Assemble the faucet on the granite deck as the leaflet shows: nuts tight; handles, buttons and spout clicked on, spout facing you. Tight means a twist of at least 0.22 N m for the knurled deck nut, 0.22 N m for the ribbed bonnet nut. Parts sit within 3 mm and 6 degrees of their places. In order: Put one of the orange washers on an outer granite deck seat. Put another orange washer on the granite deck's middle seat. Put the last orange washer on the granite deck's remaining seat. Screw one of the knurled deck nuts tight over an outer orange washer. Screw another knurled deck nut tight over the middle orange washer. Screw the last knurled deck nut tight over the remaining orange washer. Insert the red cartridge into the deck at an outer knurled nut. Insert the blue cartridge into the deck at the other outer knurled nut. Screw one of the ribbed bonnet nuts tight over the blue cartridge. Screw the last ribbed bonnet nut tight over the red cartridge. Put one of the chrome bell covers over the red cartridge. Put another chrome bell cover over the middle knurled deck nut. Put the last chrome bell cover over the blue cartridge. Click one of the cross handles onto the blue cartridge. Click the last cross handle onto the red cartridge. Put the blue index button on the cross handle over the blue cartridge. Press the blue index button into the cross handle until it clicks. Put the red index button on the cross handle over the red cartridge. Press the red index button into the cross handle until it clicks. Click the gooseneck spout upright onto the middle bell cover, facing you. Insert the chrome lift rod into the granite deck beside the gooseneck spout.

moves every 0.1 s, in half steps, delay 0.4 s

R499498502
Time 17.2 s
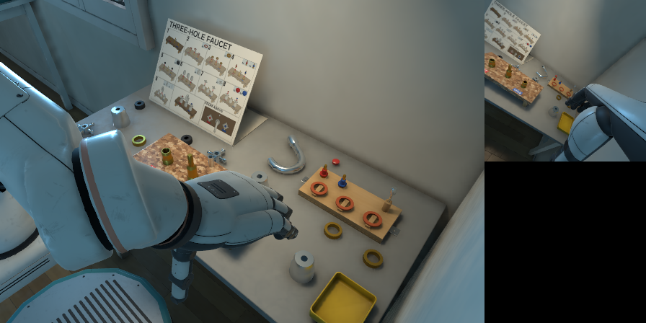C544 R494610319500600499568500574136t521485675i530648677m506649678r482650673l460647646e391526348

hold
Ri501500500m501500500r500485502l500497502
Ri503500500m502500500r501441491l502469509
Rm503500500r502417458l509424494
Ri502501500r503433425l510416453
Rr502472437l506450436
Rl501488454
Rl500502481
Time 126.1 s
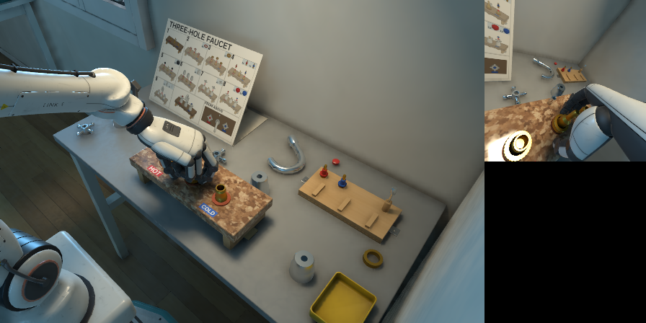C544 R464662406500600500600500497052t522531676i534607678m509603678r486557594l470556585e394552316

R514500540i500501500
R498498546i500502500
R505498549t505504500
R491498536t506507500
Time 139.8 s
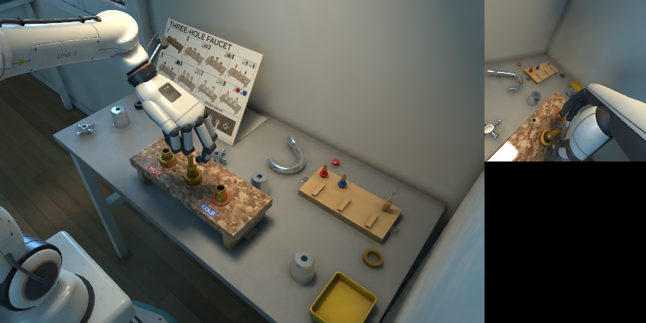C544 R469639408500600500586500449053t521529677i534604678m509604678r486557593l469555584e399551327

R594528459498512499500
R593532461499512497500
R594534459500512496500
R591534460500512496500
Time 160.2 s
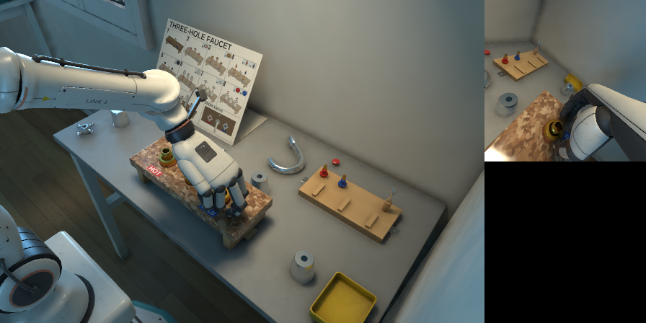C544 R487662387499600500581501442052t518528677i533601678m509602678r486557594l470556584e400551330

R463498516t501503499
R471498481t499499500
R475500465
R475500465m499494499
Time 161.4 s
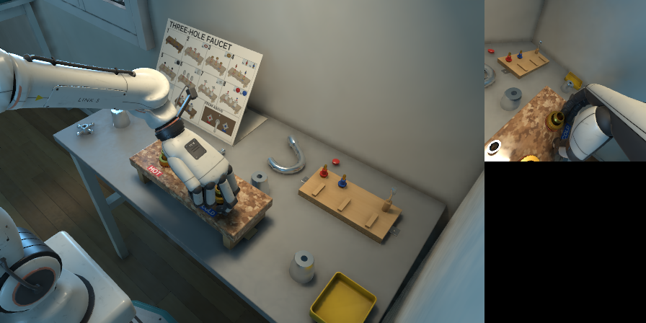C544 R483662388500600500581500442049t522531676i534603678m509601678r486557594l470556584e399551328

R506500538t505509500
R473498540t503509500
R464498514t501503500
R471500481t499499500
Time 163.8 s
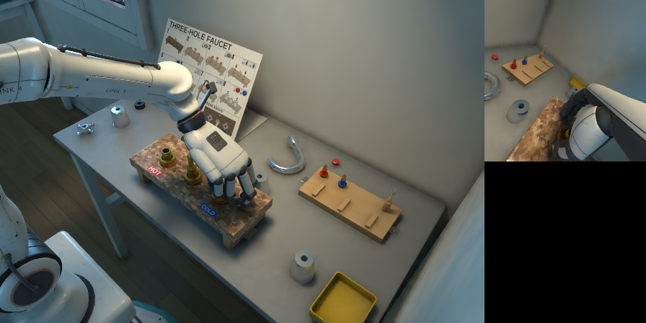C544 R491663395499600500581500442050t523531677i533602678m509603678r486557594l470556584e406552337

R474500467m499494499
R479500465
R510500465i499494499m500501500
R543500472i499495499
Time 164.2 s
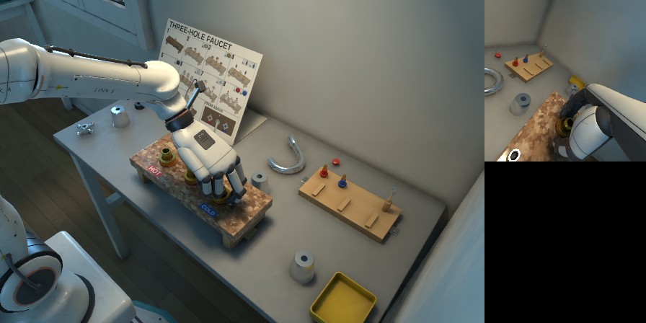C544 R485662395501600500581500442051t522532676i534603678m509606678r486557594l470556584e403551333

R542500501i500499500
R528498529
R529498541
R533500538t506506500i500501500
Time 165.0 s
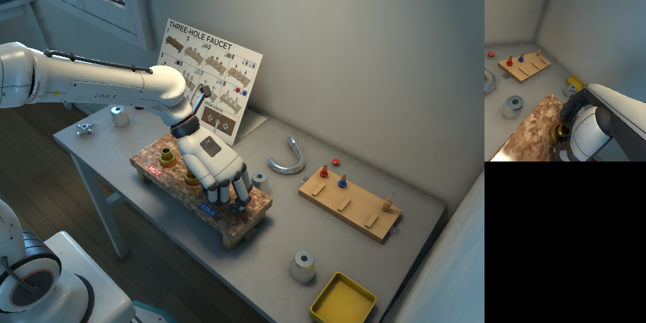C544 R490662391499600500581500442057t517523677i533602678m509602678r486557594l470556584e404552334

R474500467
R475500465m500494499
R475500465t499499500m500494499
R479500465i499496500m500498500
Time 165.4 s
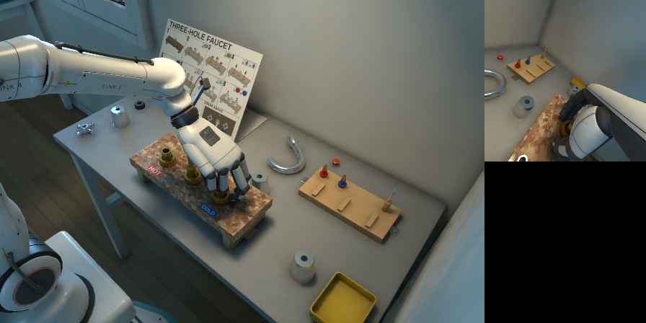C544 R487662398501600500581499442049t523533677i533602678m509606678r486557594l470556584e405552337

R510500467i499494500m500501500
R541500471
R542500501i500499500
R528498529i500501500
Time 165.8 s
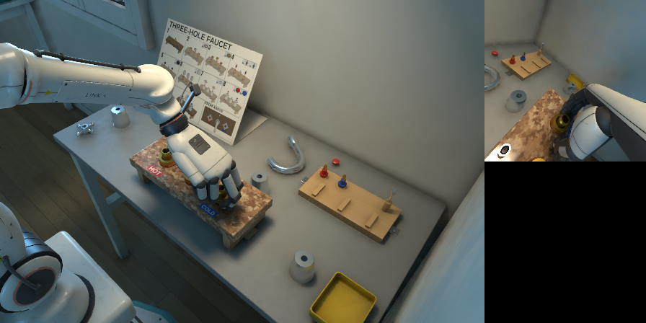C544 R483662391501600500581500442051t522531677i534607678m509601678r486557594l470556584e400551330

R531498542
R534500539t506506500
R507500539t506509499
R473498538t504509499
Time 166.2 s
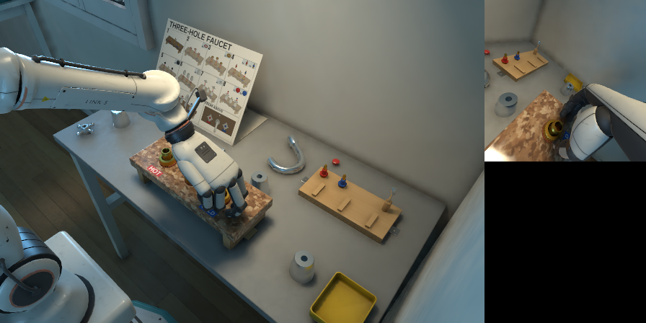C544 R487663387499600501581501442052t518528677i533601678m509602678r486557594l470556584e400551330

R462498515t501503500
R470500483t499499500
R475500465t498498500
R475500465m499494499
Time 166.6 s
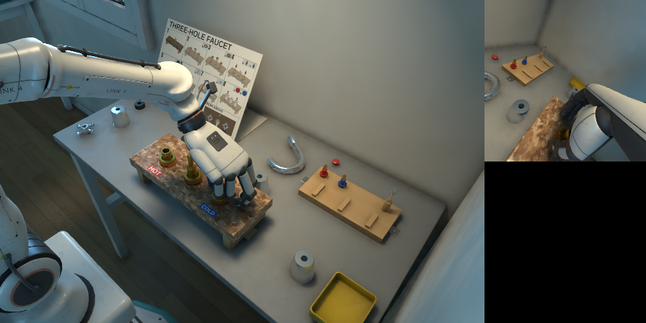C544 R491663396499600500581500442051t522530677i533602678m509602678r486557594l470556584e406552337

R474500467m499494499
R478500467m500498499
R510500465i499494499m500501500
R543500472i500494499
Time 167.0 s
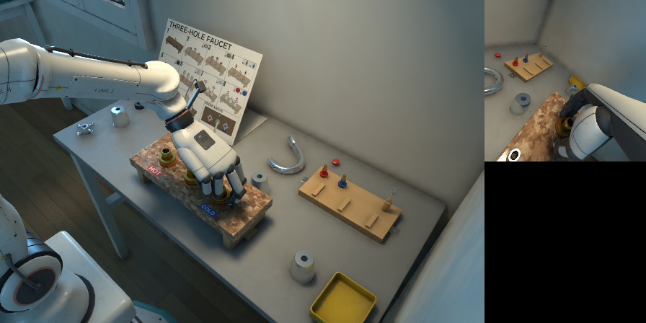C544 R485662395501600500581500442052t522531676i534604678m509606678r486557594l470556584e403551333

R542500501i500499500
R528498529i500501500
R530498539
R534498539t507505500
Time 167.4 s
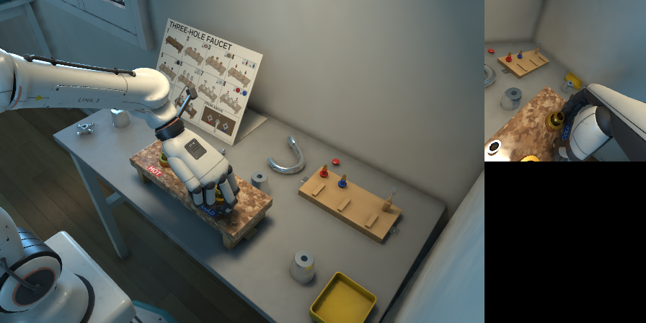C544 R483662388500600500581500442049t521531676i533602678m509601677r486557594l470556584e399551328

R508498542t510509500
R473500540t506511499
R462498515t501503500
R470500483t498499500
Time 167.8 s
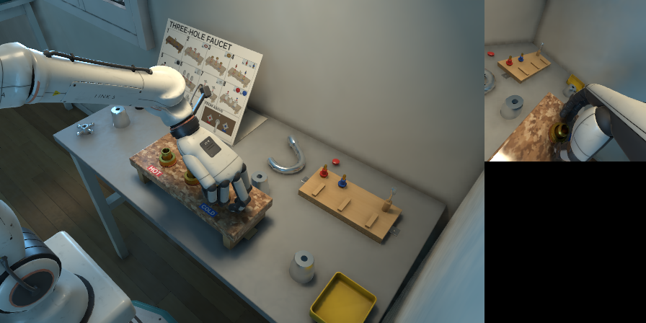C544 R489663391499600500581501442057t514524676i533602678m509602678r486557594l470556584e403552334

R475500465
R475500465t498498500m499493499
R475498465i500499500m500494499
R479500465
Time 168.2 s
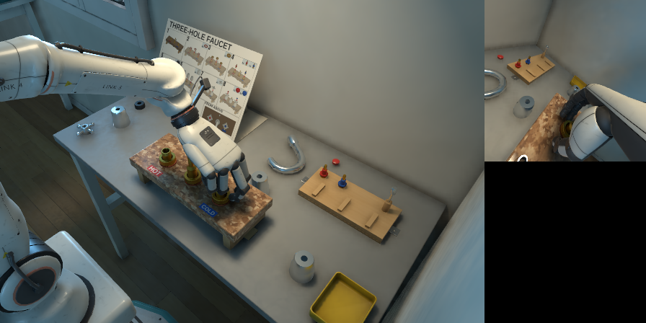C544 R487662398501600500581499442050t524533676i533602678m509606678r486557594l470556584e405552337

R509500464i499494499m500501500
R541500471i499495499
R542500501i500499500
R527498531
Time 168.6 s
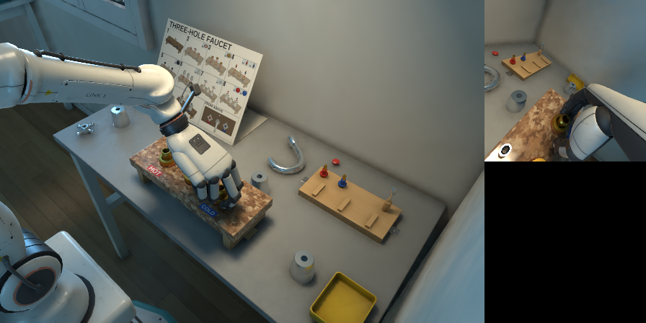C544 R483662391500600500581500442052t521531676i534607678m509601678r486557594l470556584e400551330

R529498541t504502500i500501500
R537498538t508504500i500501500
R523498525t510509500
R498498513t507511499
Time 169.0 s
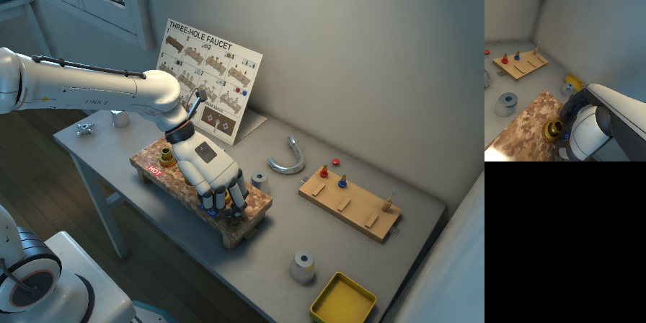C544 R487663387499600500581501442052t517528676i533601678m509602678r486557594l470556584e400551330

R474498494t503508499
R462500482t500503500
R472500484t497500500
Rt495499500
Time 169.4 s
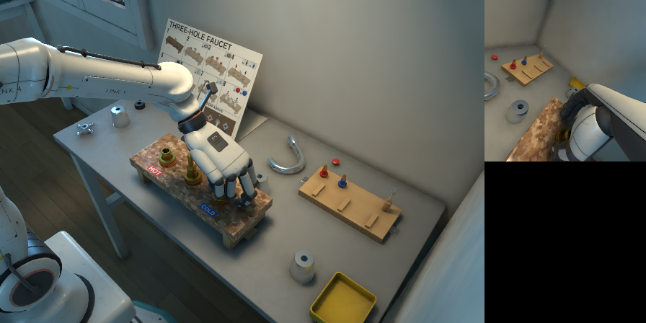C544 R492662394499600500581500442056t521525677i534602678m509602678r486557594l470556584e406552337

R501498498t497498500
Rt499501500i500498500m500498500
Rt500504500i500496500m500495500
Ri500496500
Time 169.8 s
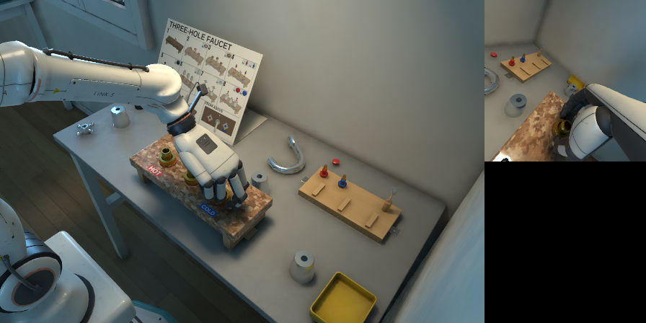C544 R487662392501600500581500442048t524533676i534602678m509602678r486557594l470556584e403551333

Rt500498500i500496500m500495500
Ri500496500m500495500
Ri500496500m500495500
Ri500496500m500495500
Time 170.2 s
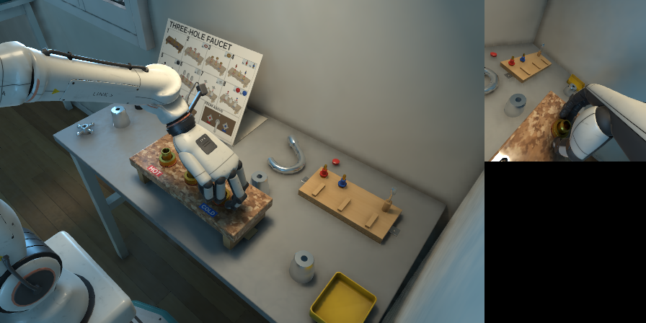C544 R487662392500600500581500442045t522533676i534600678m509600678r486557594l470556584e403551333

Ri500496500m501500500
Rt500501500i500501500m500499499
Rt500509499i499497499m500496498r500500499l500500499
Rt501520496i499492498m499490497r500500496l500500497
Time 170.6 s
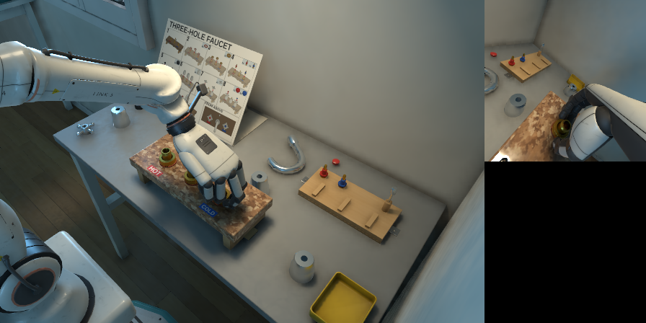C544 R487662392500600500581500442041t522531676i534595678m509593678r486557594l470556584e403551333

Rt502530492i498486496m499485494l501500496
Rt502527493r500500496l501501496
Rt502521495i499489497m500488496r500500496l501501496
Rr500500496l501501497
Rr499501496l500501497
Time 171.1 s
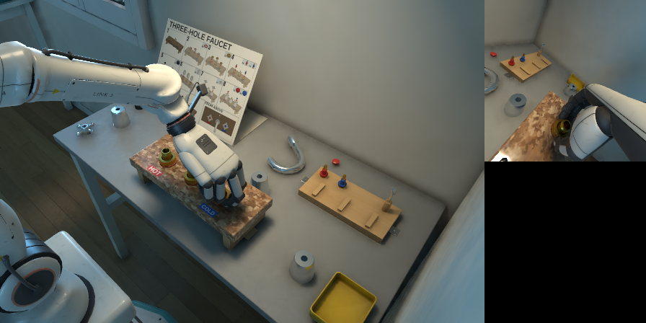C544 R487662392500600500581500442036t522535676i534593678m509592678r486557591l470556582e403551333

Rt501521495r499501496l500501497
R500500500500502500500
R500500500500512500500t501523494i498489497r500501496l500501497
R498500499500522500500t502526493i498487497m500486495
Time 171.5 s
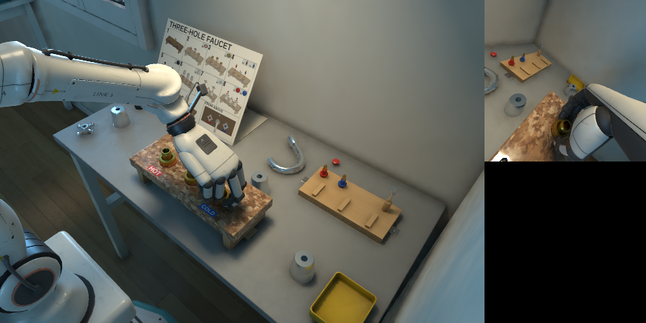C544 R487662392500600500581500442035t522535676i534593678m509591678r486557586l471557577e403551333

R498500499500528500500t503525494i498488497m500487495r500502498l500501498
R498500499500530500500t504523494i498489497r500502499l500501499
R498500499500530500500t506526493i497488496m499486494r499502499
R498500499499528502500t508529492i497486496m499484494
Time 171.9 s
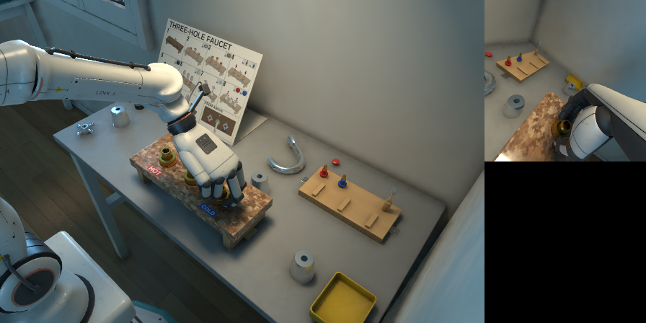C544 R487662392500600500577500437035t520535676i534592678m509592678r486558581l469558573e403552334

R498500499499530502500t509531491m498483493
R496498498502530501500
R497500496502522501500t511530492
R499498497500500500500
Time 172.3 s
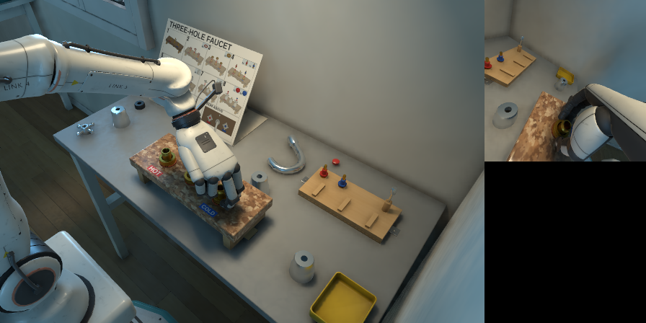C544 R487662392501600500562500422034t517536676i534591678m510592678r486561580l469560572e407552339

R498498499t513530491
hold
hold
Rt513530491i497485495
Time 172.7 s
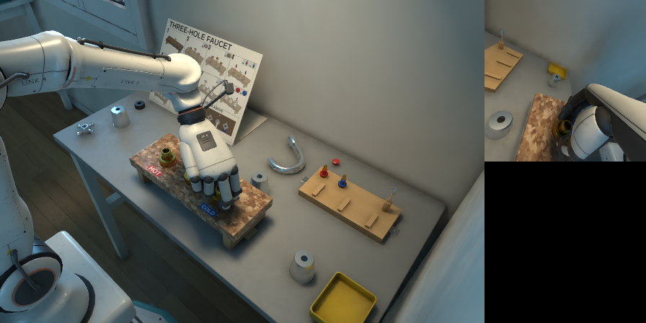C544 R487662392501600500549500413034t515536676i534591678m508592678r485561580l469560572e411553343

Rt513529492i497486495
Rt506514497i498493498m500492497
R499496497t499500500i500500501m500500501
Rt500499500i500501500m500501500
Rt500499500i500501500m500501500
Rt501499499i500502499m500502499
Rt501497500i500503500m500503500
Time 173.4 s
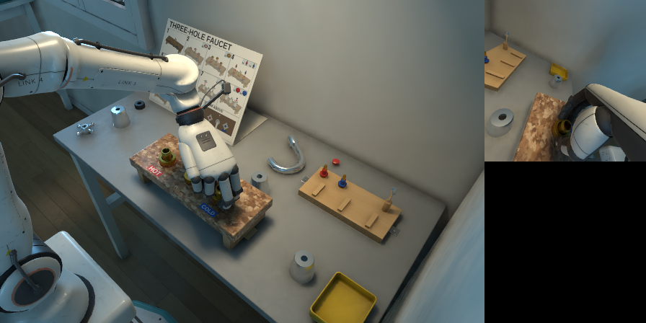C544 R487662392501600500553500415035t517536676i535592678m508592678r485561580l469560572e410553343

Rt503495501i499508500m500507500r500497504l500499502
Rt503497501r500497509l501497507
R500496500t503500501i499504500m501504500l501498505
R500480500l501498507
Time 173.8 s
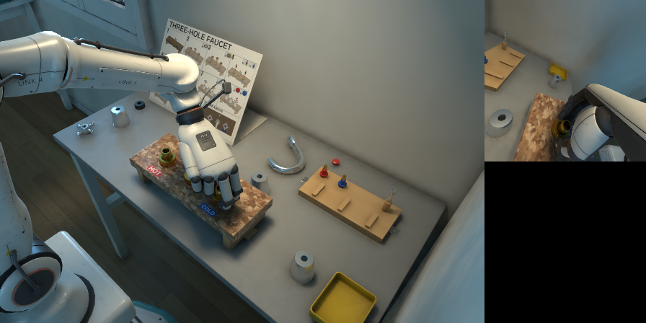C544 R487662392501600500552500414040t516533675i535595678m508595678r485561580l469560572e410553343

R500462500t502504500i500497500m501497500r500500506l501499507
R501460498500494500500t501509500i500492500m500491500
R504468500500486500500t501506500i500489500m500494500
R517480506500482500500t500505500i500495500m500494500
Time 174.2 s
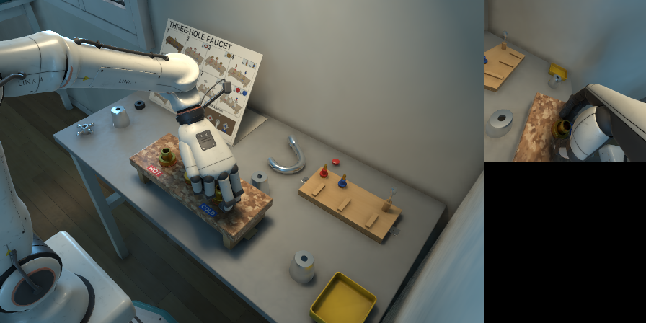C544 R487661392501600500552500414050t520530677i534602678m509601678r486558588l469557578e410553343

R530490512500480500500t500504500i500496500m500496500
R544498519500474500500t500504500
R554500526500466500500t500505498i499496499m500497498l500500499
R559500529501464498500t500502500i500499500m500500499l501500500
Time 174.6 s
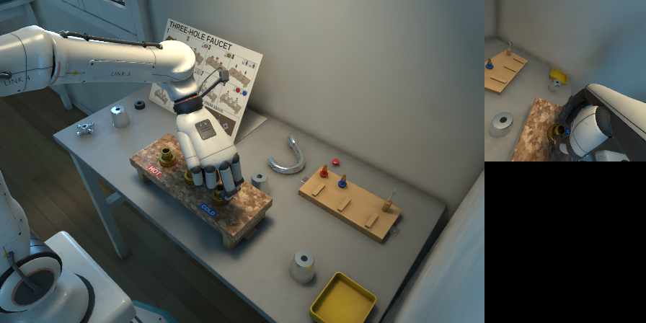C544 R488654393501600500557500418034t521538677i534592678m509594678r486558593l470556585e407552339

R562502528501464498500i500501500
R562504528501464498500m500501501
R562504528503464499500
R560504527504464497500
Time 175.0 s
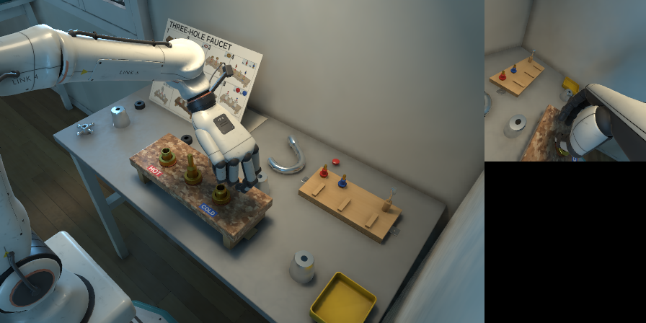C544 R498653398500600500574500432024t522543676i533589678m509589677r486558593l469556584e409553341

R560504527502462496500
R560506527502464496500
R561506530504464497500
R560506527504464497500
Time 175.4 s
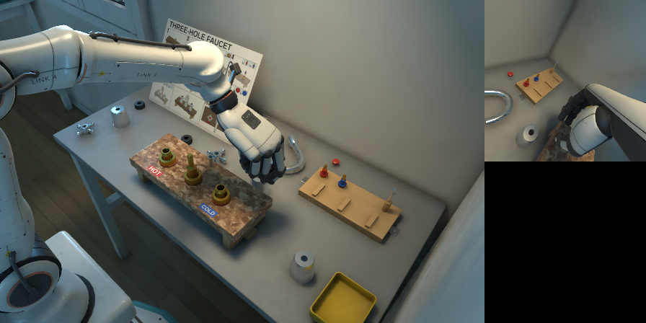C544 R511655404499600499589501455026t521543677i534590678m509591678r486558593l470556585e414554344

R560504527504462497500
R560504527504462497500
R560504527504464497500
R559506529504464497500
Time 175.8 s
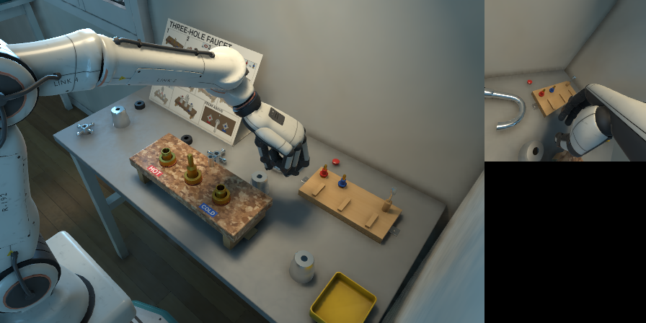C544 R525656411499600499598501481026t521543677i534590678m509591678r486558593l470556585e419555347

R559506529504464497500
R560508527504464497500
R560508527504464497500
R556510527504466497500
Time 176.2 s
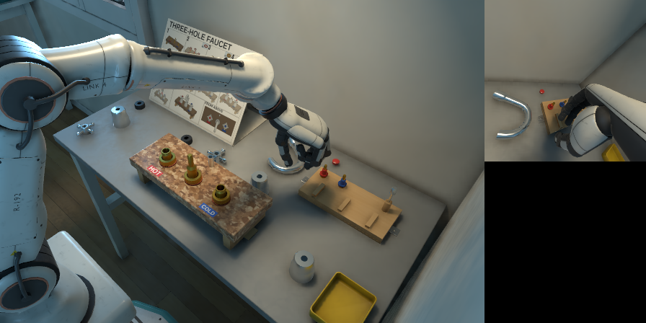C544 R538658417499600499600501509026t521543677i534591678m509591678r486558593l470556585e427558350

R550510525504470497500
R537512516503476499500
R522516509503482499500
R509518504504486497500
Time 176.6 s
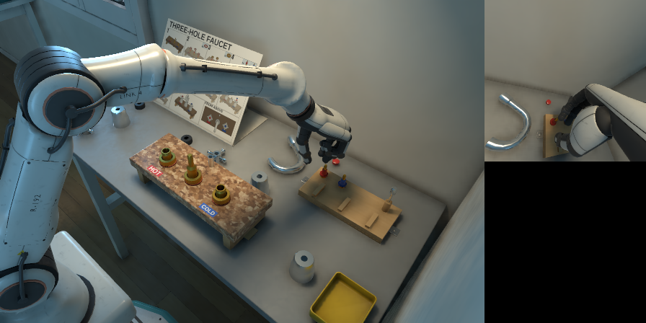C544 R551660424499600499593501536026t521543677i534591678m509591678r486558593l470556585e438564353

R502518501503490499500
R496514498
R497506501
R497500501
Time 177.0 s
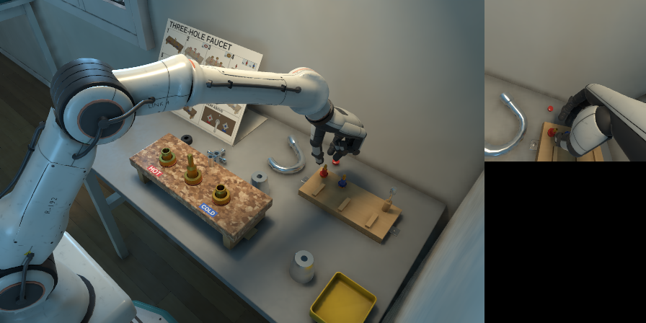C544 R558664427500600499586501551026t521543677i534591678m509591678r486558593l470556585e446570356

hold
hold
hold
hold
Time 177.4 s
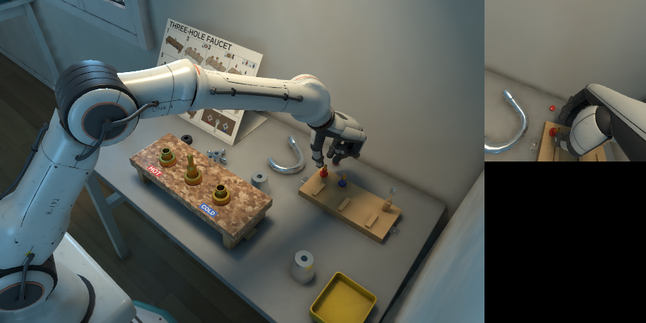C544 R558666427500600499584501554026t521543677i534591678m509591678r486558593l470556585e448571356

hold
hold
R496496498
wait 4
R501502498
R504506497
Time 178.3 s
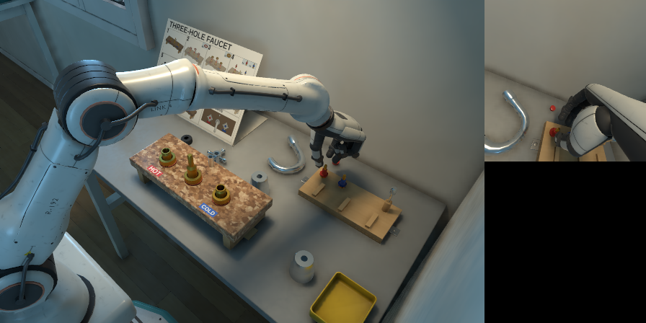C544 R558666427500600500584500554026t521543677i534591678m509591678r486558593l470556585e447570356

R504508497
R501508498
R499510497
R499510497
R498510499
R498510499
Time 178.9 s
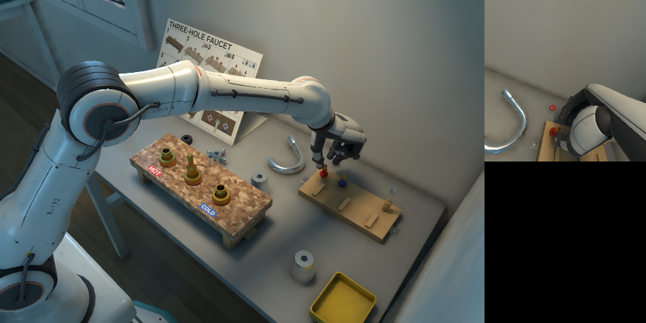C544 R559668427500600499584501554026t521543677i534591678m509591678r486558593l470556585e448571356

R496510498
R498510499
R498510499
R498510499
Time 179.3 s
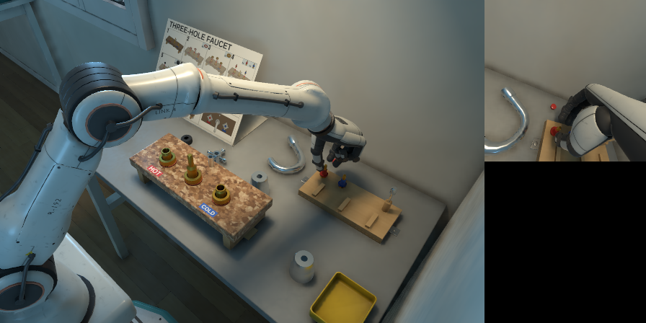C544 R559670427500600500584500554026t521543677i534591678m509591678r486558593l470556585e449572356

R498508499
R498508499
R498508499
R498508499
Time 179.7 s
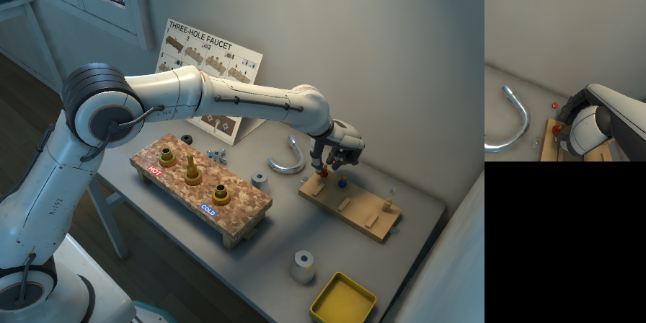C544 R559673427500600500584501554026t521543677i534591678m509591678r486558593l470556585e450572356

R498506499
hold
hold
Rt500502500i500499500m500499500
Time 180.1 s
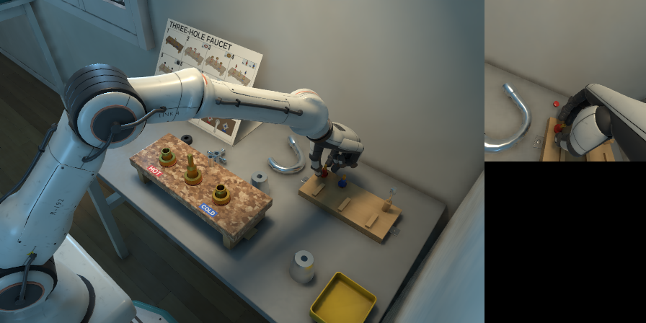C544 R559675427500600499584501554026t521543677i534591678m509591678r486558593l470556585e450573357

Rt500506500i500495500m500495500
hold
Rt500505500i500495500m500495500
Rt500505500i500495500m500495500
Rt500505500i500495500m500495500
